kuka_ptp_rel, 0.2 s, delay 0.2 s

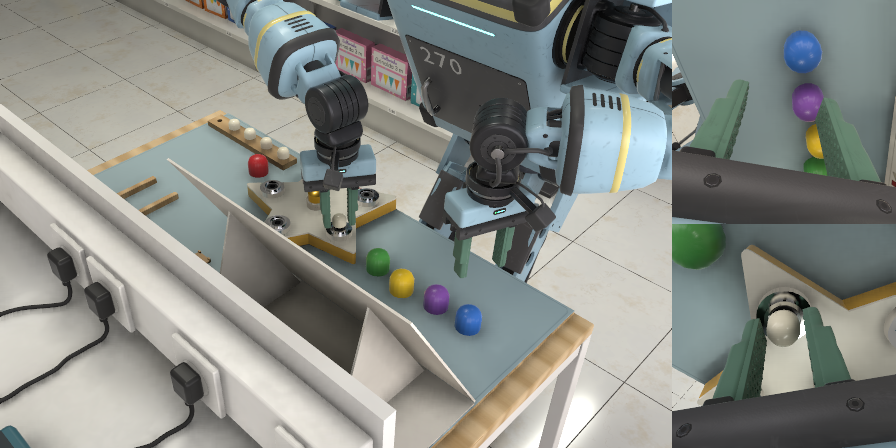R joints 130 6 -112 93 -76 69 28, 456 27 70, 0 1 -100, 81 -59 -1, 29. L joints 126 61 -100 120 94 -87 -54, 432 283 118, 0 0 -100, 92 -39 1, 51. Torso joints 417. Base. Camera 1117 694 809, -55 -56 -62, -71 71 -1

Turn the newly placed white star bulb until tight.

R: PTP_REL {A1 -0.20, A2 0.36, A3 0.58, A4 0.45, A5 -0.70, A6 0.30, A7 -24.83}
L: PTP_REL {A1 0.22, A2 0.02, A3 0.13, A4 0.06, A5 0.14, A6 -0.17, A7 0.05}
SET_torso({t1 -1.2})
